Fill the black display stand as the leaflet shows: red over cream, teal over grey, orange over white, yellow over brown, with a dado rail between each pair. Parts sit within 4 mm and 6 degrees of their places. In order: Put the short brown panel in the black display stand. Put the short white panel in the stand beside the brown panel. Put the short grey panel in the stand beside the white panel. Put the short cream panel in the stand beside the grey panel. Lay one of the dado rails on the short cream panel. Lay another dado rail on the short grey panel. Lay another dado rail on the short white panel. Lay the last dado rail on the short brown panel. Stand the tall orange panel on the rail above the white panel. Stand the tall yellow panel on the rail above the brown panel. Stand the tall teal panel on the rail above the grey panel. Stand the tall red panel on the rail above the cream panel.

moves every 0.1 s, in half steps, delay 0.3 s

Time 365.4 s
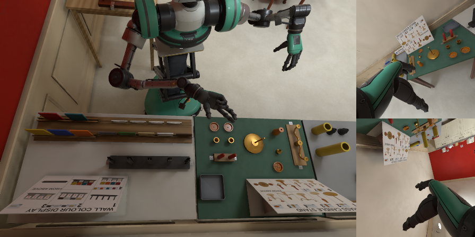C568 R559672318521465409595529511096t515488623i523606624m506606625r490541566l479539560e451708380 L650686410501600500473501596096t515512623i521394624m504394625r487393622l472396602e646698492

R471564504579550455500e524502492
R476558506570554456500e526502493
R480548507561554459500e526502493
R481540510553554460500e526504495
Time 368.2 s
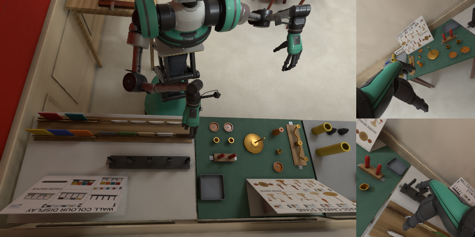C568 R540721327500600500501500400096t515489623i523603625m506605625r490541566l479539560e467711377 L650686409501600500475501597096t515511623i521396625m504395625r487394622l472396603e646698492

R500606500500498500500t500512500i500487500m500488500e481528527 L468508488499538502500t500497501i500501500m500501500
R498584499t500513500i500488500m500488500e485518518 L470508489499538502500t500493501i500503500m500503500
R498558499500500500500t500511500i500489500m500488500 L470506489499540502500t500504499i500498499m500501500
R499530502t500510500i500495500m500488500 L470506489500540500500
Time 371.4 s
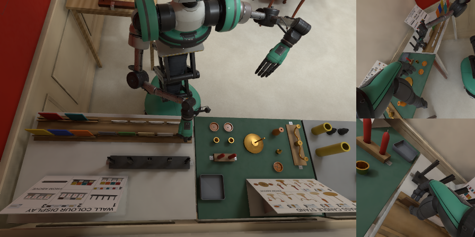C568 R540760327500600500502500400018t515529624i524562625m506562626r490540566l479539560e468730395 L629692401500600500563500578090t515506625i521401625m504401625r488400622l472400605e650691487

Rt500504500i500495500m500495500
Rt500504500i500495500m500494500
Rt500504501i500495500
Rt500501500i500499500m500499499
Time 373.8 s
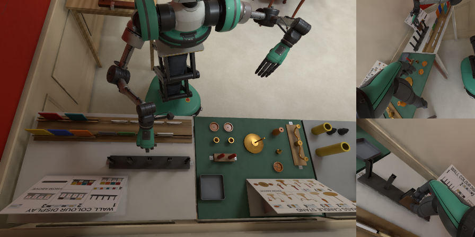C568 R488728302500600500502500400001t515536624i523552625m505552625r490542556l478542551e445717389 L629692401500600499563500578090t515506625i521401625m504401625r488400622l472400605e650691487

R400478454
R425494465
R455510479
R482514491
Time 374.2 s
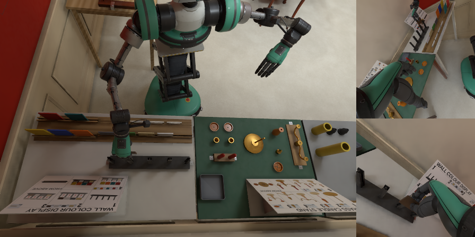C568 R465722291500600501502501400001t515536624i523552625m505552625r490542556l478542551e439710387 L629692401500600500563500578090t515506625i521401625m504401625r488400622l472400605e650691487

hold
hold
hold
R502500501496498500500
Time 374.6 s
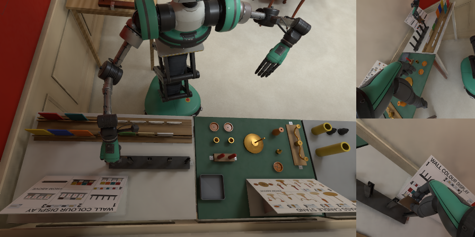C568 R456724287500600500502500400001t515536624i523552625m505552625r490542556l478542551e437707387 L628692401500600500563500578090t515506625i521401625m504401625r488400622l472400605e650691487

R502502501493496502500
R502504501491494501500
R502504501492494499500
R502506501
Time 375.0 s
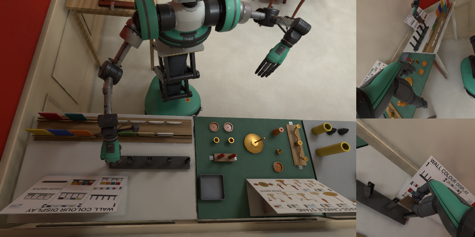C568 R457724287500600498503498400001t515536624i523552625m505552625r490542556l478542551e437708387 L629692401500600500563500578090t515506625i521401625m504401625r488400622l472400605e650691487

R500506500
R500508500
R500510500
R502512501
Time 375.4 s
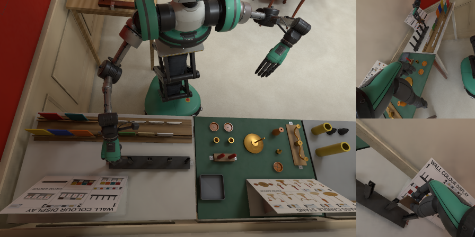C568 R457725287500600494506494400001t515536624i523552625m505552625r490542556l478542551e435709389 L628692402500600500563500578090t515506625i521401625m504401625r488400622l472400605e650691487

R500514500
R499516502
R499516502
R500510500
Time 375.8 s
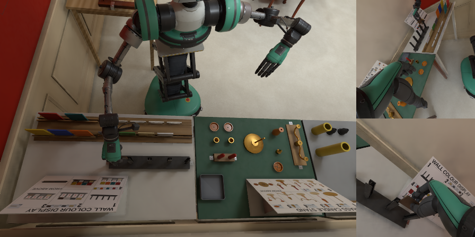C568 R457727287500600494506494400001t515536624i523552625m505552625r490542556l478542551e436710390 L629692401500600500563500578090t515506625i521401625m504401625r488400622l472400605e650691487

hold
hold
hold
R500506500499500502500
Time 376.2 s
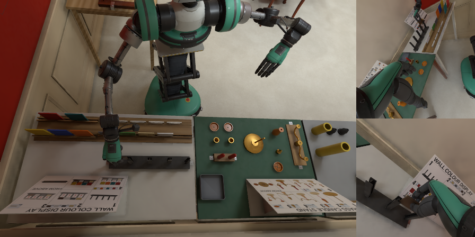C568 R457730287500600494506494400001t515536624i523552625m505552625r490542556l478542551e435711391 L628692401500600500563500578090t515506625i521401625m504401625r488400622l472400605e650691487

R500516500
R500530500
R500540500
R500552500
R500560500t500516494i499493497m500494497
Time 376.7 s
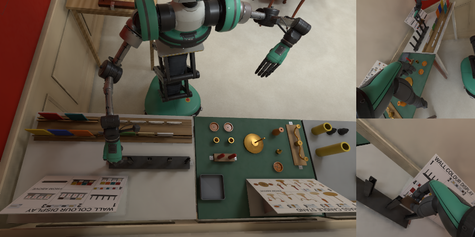C568 R457732287499600494506494400001t515536624i523552625m505552625r490542556l478542551e436712391 L629692402500600500563500578090t515506625i521401625m504401625r488400622l472400605e650691487

R500566500
R500566500
R500562500
R500552500
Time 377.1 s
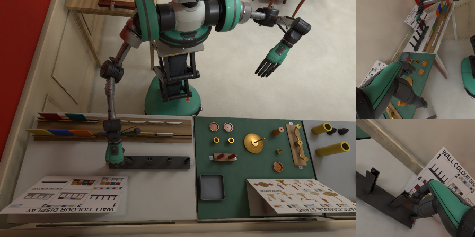C568 R457743286499600494506494400001t515536624i524552625m506552625r490542556l478542551e436715393 L629692401500600500563500578090t515506625i521401625m504401625r488400622l472400605e650691487

R500538500
R500524500
hold
hold
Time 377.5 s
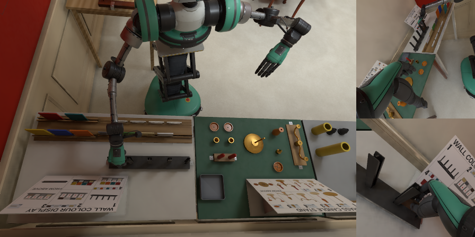C568 R457755287499600494505494400001t515536624i524552625m506552625r490542556l478542551e438718395 L629692401500600500563500578090t515506625i521401625m504401625r488400622l472400605e650691487

R500500500
hold
Rt500512496i498495498m500495498
Rt500504499i499498499m500498499
R500498500t500499500i500501500m500501500
Rt500499500m500501500
Rt500498500i500502500m500502500
Rt500498500i500502500m500502500
Rt500495500i500507500m500507500r500499501l500499501
Rt500489500i500513500m500514500r501497503l500500503
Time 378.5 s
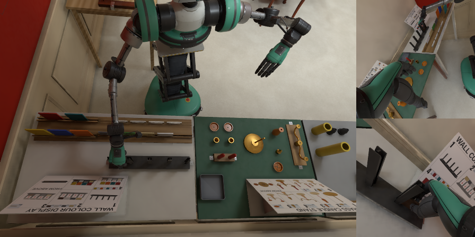C568 R457757287499600494505494400005t515534624i524554625m506554625r490542556l478542551e438719396 L629692401500600500563500578090t515506625i521401625m504401625r488400622l472400605e650691487

R500496500t500491500i500512500m500513500r500498506l500499504
R500476500t500495500i500508500l501497504
R500448500r500500503l501498504
R500418500r500500502
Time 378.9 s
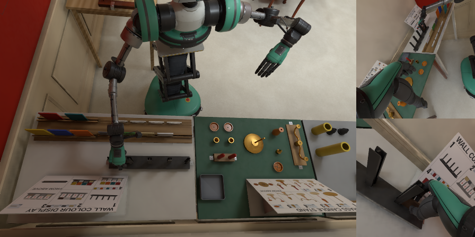C568 R457757287499600494506494400022t515527624i524564625m506564625r490540558l478541553e438719396 L629692401500600500563500578090t515506625i521401625m504401625r488400622l472400605e650691487

R501400503r500500502
R512394509r500500502l500500502
R527406519r500500502
R557452541503500499500r500500502
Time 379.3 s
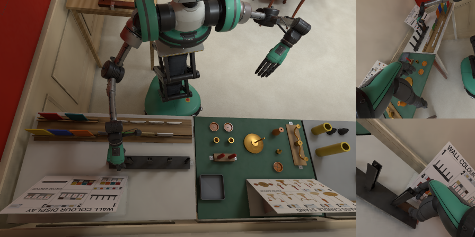C568 R457745286499600494505494400030t515524624i524569625m506569625r490540563l479539558e437717395 L628692401500600500563500578090t515506625i521401625m504401625r488400622l472400605e650691487

R584502560504502500500
R602534571
R605542572504502500500
R603544573504502500500e518532520
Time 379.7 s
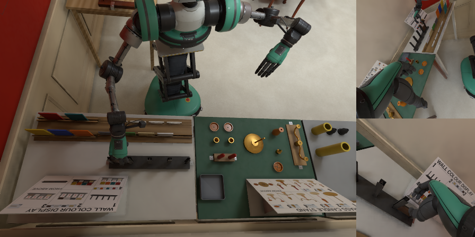C568 R465731292499600494505494400030t515524624i524569625m506569625r490540565l478539559e436714393 L629692401500600500563500578090t515506625i521401625m504401625r488400622l472400605e650691487

R603544573505502498500
R603542573504502500500
R603540571504502500500
R599538567504502500500
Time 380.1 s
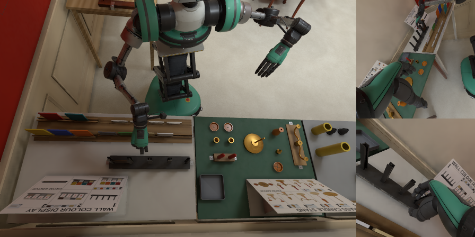C568 R486739307499600496503496400030t515524624i524569625m506569625r490540566l478539559e439721398 L629692401500600500563500578090t515506625i521401625m504401625r488400622l472400605e650691487

R590538562
R564538546503500499500
R535534526503500499500
R514522509
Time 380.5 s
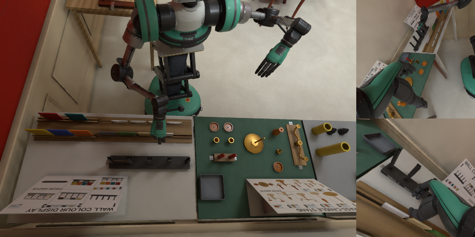C568 R506747322500600499502499400030t515524624i524569625m506569625r490540566l478539559e446728401 L629692402500600500563500578090t515506625i521401625m504401625r488400622l472400605e650691487

hold
hold
hold
R497514501t500502500i500498500m500497500
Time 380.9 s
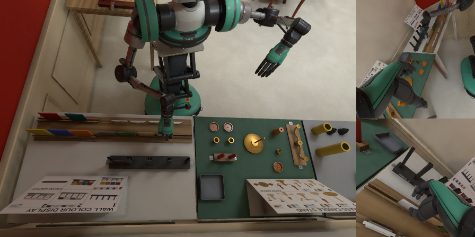C568 R513752327500600500501500400030t515524624i524569625m506569625r490540566l478539559e450731403 L629692402500600500563500578090t515506625i521401625m504401625r488400622l472400605e650691487

R497530501t500504500i500496500m500495500
R497536501t500504500i500496500m500495500
R498530499t500504500i500495500m500495500
R500518500t500504500i500495500m500495500
R500508500t500504500i500495500m500495500
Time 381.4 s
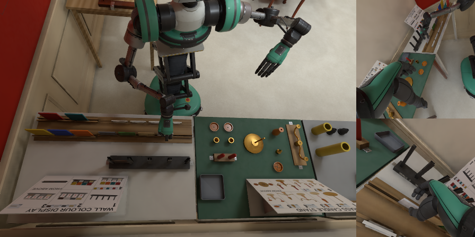C568 R513756327500600500502500400026t515526624i524567625m506567625r490540566l478539559e450732404 L629692402500600500563500578090t515506625i521401625m504401625r488400622l472400605e650691487

Rt500504500i500495500m500495500
Rt500504500i500495500m500495500
R500498500t500504500i500495500m500495500
Rt500504500i500495500m500495500
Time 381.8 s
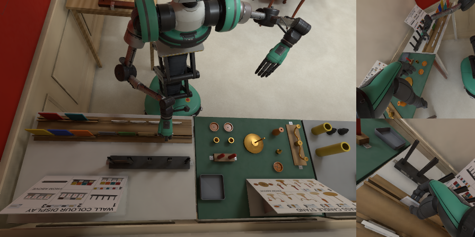C568 R513760327500600500501500400015t515531624i524561625m506560625r490540566l478539559e450733406 L629692401500600500563500578090t515506625i521401625m504401625r488400622l472400605e650691487

Rt500504500i500495500m500495500
Rt500501500i500497500m500499499
Rt500507498i499498499m500497498r500501499
Rt501514495i498496497m500495496r500500497l501500497
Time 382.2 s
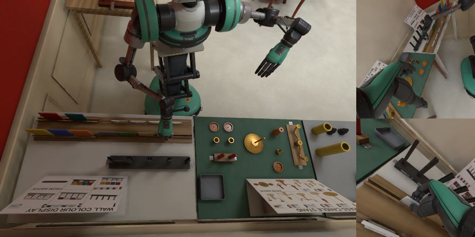C568 R513760327500600500501500400005t515535624i524555626m506555626r490540566l478539559e450733406 L629692401500600500563500578090t515506625i521401625m504401625r488400622l472400605e650691487

R500496500t502517494i498494497m500492496
R500478500i498493497r500500497
R499454497i498492497m499491496r500500497l501501498
R489432485l501501498
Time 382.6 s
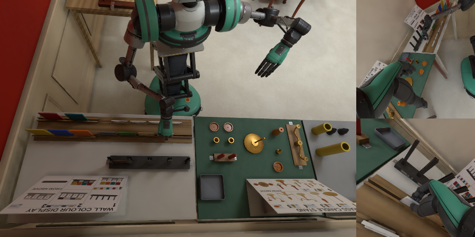C568 R513760327500600500501500400002t515536624i524554625m506553625r490540565l479539559e450733406 L629692401500600500563500578090t515506625i521401625m504401625r488400622l472400605e650691487

R475422469r500500497l500500498e495472462
R455424444t501516494m499492496l500500498
R440434426497500501500i499492497r500501497l500500498
R433440417
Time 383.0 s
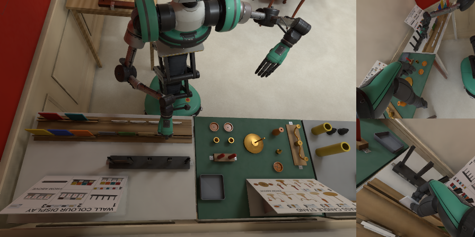C568 R512752326500600500501500400001t515537624i523554625m507553625r490540561l479540555e450731403 L629692402500600500563500578090t515506625i521401625m504401625r488400622l472400605e650691487

R432440414496500499500r500501498l500501498
R434438415496500499500
R433440417
R436444420496500500500r499501499l500501499
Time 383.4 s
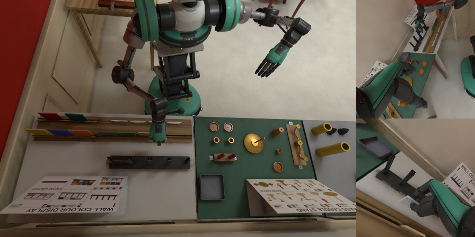C568 R501738312500600499502499400001t515537624i524553625m507553625r490541558l479540553e448724394 L628692401500600500563500578090t515506625i521401625m504401625r488400622l472400605e650691487

R443452429
R459476450
R475498471r500502499
R488508487
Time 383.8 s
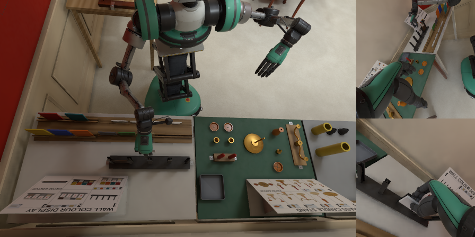C568 R488726294500600498502498400001t515537624i524553625m507553625r490541557l478541551e448715386 L629692401500600500563500578090t515506625i521401625m504401625r488400622l472400605e650691487

hold
hold
hold
R501502503499498504500
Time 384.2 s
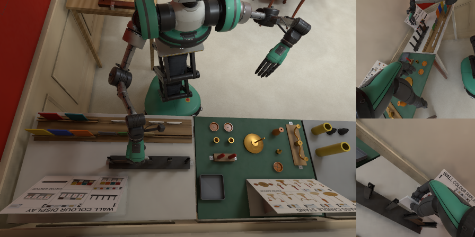C568 R482724287500600497502497400001t515537624i524553625m507553625r490543556l478542551e449711383 L629692401500600500563500578090t515506625i521401625m504401625r488400622l472400605e650691487

R501504503500494506500
R502508501
R500510500
R500516500
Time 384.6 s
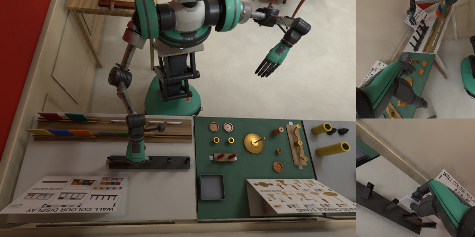C568 R482724287498600496503496400001t515537624i524553625m507553625r490543555l478542551e448711383 L629692401500600500563500578090t515506625i521401625m504401625r488400622l472400605e650691487

R500518500
R500518500
R500516500
hold
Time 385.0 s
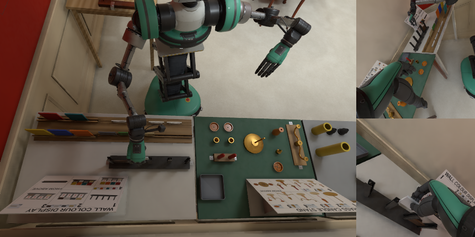C568 R482727287497600496505496400001t515537624i524553625m507553625r490543555l478542551e448712383 L629692401500600500563500578090t515506625i521401625m504401625r488400622l472400605e650691487

hold
hold
R501508503
R500518504496500500500
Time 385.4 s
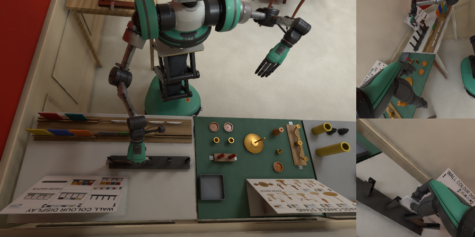C568 R482729287497600496505496400001t515537624i524553625m507553625r490543555l478542551e448713384 L629692401500600500563500578090t515506625i521401625m504401625r488400622l472400605e650691487

R500530504
R499538502
R500552500t502516494i498493498
R500562500
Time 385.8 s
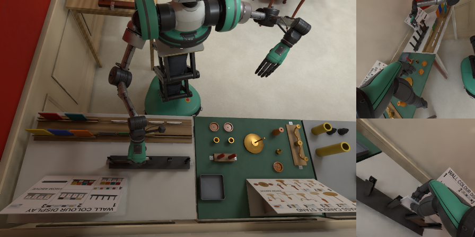C568 R482732287497600495505495400001t515537624i524553625m507553625r490543555l478542551e448714385 L629692401500600500563500578090t515506625i521401625m504401625r488400622l472400605e650691487

R500566500
R500566500
R500560500
R500552500
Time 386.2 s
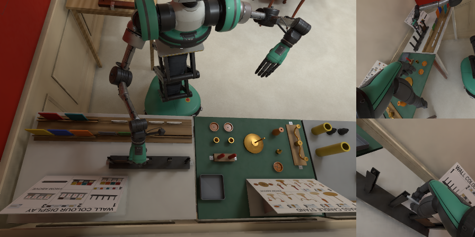C568 R482743287497600494505495400001t516537624i524553626m507553625r490543555l478542551e447718388 L629692401500600500563500578090t515506625i521401625m504401625r488400622l472400605e650691487

R500538500
R499524502
R500510500
R500502500
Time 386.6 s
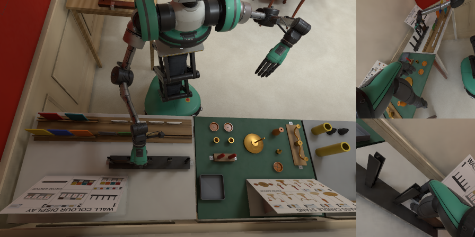C568 R482755287497600495505495400001t516537624i524553626m507553625r490543555l478542551e448721391 L629692401500600500563500578090t515506625i521401625m504401625r488400622l472400605e650691487

hold
hold
R500500500t501512496i499495498m499494497
Rt500504499i500498499m500498499
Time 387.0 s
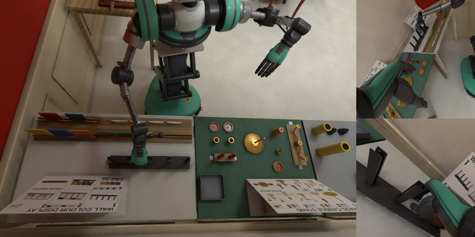C568 R482757287497600494504494400001t516537624i524553626m507553625r490543555l478542551e449722392 L629692402500600499563500578090t515506625i521401625m504401625r488400622l472400605e650691487

Rt500499500i500501500m500501500
Rt500499500i500501500m500501500
Rt500498500i500502500m500502500
Rt500498500i500502500m500502500
R500498500t500494500i500507500m500507500r500499501l500499501
R500494500t500489500i500512500m500513500r500499502
R500470500i500512500m500512500r500498506l501498505
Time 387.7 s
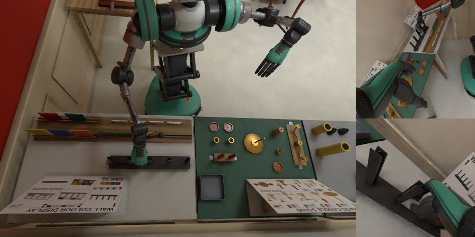C568 R482757287497600494504495400006t515535624i524556626m507555625r490543555l478542551e449722392 L629692401500600500563500578090t515506625i521401625m504401625r488400622l472400605e650691487

R500444500t500495500r500499504l501499504
R500412500r500499507l501498504
R497394503m499501500r500499505l501498503
R482394514r500499504l501499503e476468484
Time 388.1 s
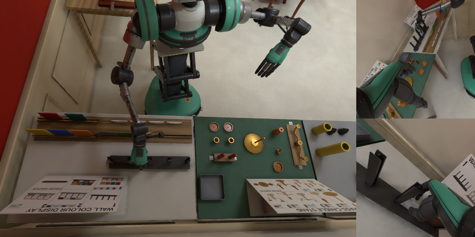C568 R482753287497600494504494400028t515525624i524568626m507568625r490541560l478540554e448721391 L629692401500600500563500578090t515506625i521401625m504401625r488400622l472400605e650691487

R461418530
R431468553504502500500r500500501
R408518572505502498500l500501501
R396546583505502498500
